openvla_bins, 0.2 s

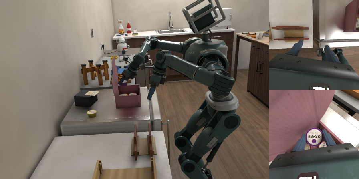R -77 -51 1557, -49 63 60, 54 -32 78, 56. L 84 25 1194, -26 87 42, 25 -35 90, 75. Base. Camera 671, -7 -93 -35

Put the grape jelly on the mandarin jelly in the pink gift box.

128 129 127 128 129 127 126 128 128 128 128 128 128 174 128 128 128
